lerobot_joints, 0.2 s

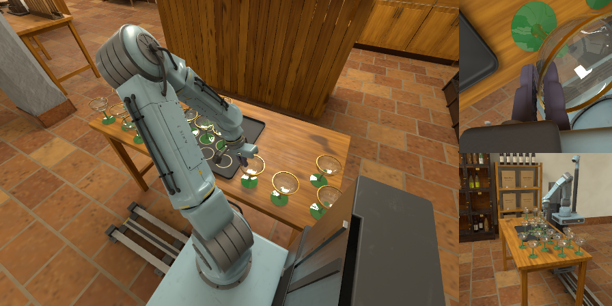R joints 19 40 -57 135 12 40 -2, 150 -304 111, -38 6 -92, -91 15 38, 7. Torso joints 462. Base. Camera -23 117 706, 31 -57 -76, -88 -48 0
{"j1.pos": 18.8, "j2.pos": 39.6, "j3.pos": -56.6, "j4.pos": 134.6, "j5.pos": 11.6, "j6.pos": 40.2, "j7.pos": -2.5, "grip.pos": 10, "t1.pos": 462.1, "forward.pos": 0.0, "left.pos": 0.0, "turn_left.pos": 0.0}

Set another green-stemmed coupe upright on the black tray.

{"j1.pos": 13.2, "j2.pos": 38.7, "j3.pos": -58.9, "j4.pos": 129.0, "j5.pos": 6.0, "j6.pos": 48.9, "j7.pos": -1.0, "grip.pos": 0, "t1.pos": 462.1, "forward.pos": -0.1, "left.pos": 0.0, "turn_left.pos": 0.0}
